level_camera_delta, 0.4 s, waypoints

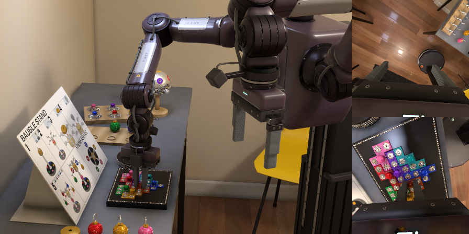R -90 863 1600, 0 100 0, 95 0 -32, 14. L 151 443 966, 0 100 0, -36 0 93, 110. Base. Camera 899, 1 37 93, 100 -2 0

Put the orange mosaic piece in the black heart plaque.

R501502500500500500512 L500500500 B500500500
